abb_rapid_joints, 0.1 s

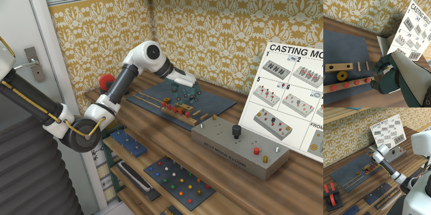R joints 25 12 100 -13 -91 40, 533 -361 101, 7 1 -100, 72 -69 4, 22, tips 15 28 124, 24 65 125, 6 65 125, -10 40 66, -21 39 60. Torso joints 332. Base. Camera -99 -854 522, 63 61 -48, 65 -75 -10
MoveAbsJ [24.8,11.7,100.2,-12.6,-90.6,39.8], vmax, fine, tool0;
g_MoveTo 21.9;
Set_thumb [14.9,28.3,124.4];
Set_index [24.2,65.2,125.4];
Set_middle [6.1,65.1,125.2];
Set_ring [-9.6,40.0,65.8];
Set_little [-21.0,39.1,59.7];
Set_torso [331.8];
Set_base [0.0,0.0,0.0];

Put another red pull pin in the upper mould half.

MoveAbsJ [23.5,11.4,99.3,-12.8,-88.2,40.0], vmax, fine, tool0;
g_MoveTo 22.2;
Set_thumb [15.0,27.8,124.4];
Set_index [24.2,64.8,125.4];
Set_middle [6.1,65.2,125.2];
Set_ring [-9.7,39.9,65.7];
Set_little [-20.8,39.2,59.8];
Set_base [0.1,0.0,0.0];
